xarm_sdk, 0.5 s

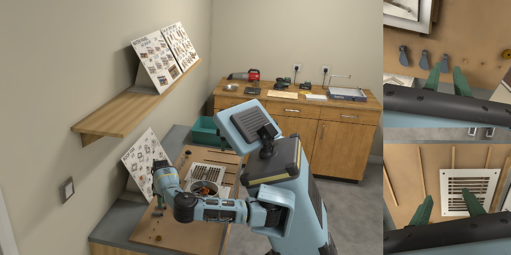R 403 -411 184, 0 2 -100, -29 96 2, 60. L 586 130 99, 1 1 -100, -5 100 1, 26. Base. Camera 33 1363 1141, 28 -86 -42, -95 -32 2
right.set_servo_cartesian([403.2, -410.6, 184.5, 179.0, 0.5, -163.1])
right.set_gripper_position(463)
left.set_servo_cartesian([586.1, 129.5, 99.3, 179.2, 0.3, -177.1])
left.set_gripper_position(202)
base.move(0.0, 0.0, 0.0)

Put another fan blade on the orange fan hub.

right.set_servo_cartesian([403.2, -410.5, 184.4, 179.0, 0.5, -163.1])
left.set_servo_cartesian([585.0, 125.5, 63.6, 179.2, 0.4, -176.7])
